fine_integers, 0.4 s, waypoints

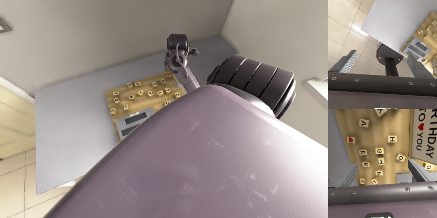R 357 -436 198, 8 -7 -99, -87 49 -11, 110. L 545 191 542, 0 0 -100, 0 -100 0, 110. Base. Head -50 64. Camera 95 -49 759, 28 -34 -90, -77 -64 0
35651,-43569,19759,-15645,26774,-1658,11000,54511,19063,54205,-31402,-5,32,11000,0,0,0,-8774,11085

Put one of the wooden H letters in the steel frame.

31197,-44937,18133,-14765,27690,-26,11000,54521,19069,54219,-31409,-9,13,11000,5,6,0,-8750,11088
